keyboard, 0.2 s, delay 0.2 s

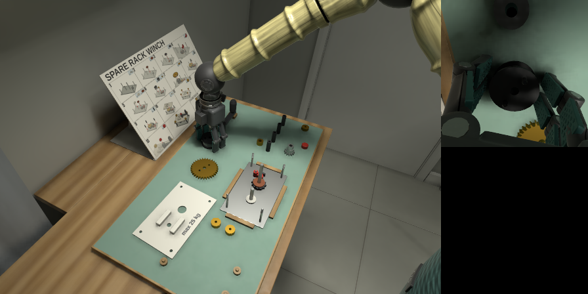R -19 667 736, 0 100 0, 68 0 -73, 69. Camera 701, 1 69 72, 100 -2 0

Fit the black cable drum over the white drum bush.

> f1 x24
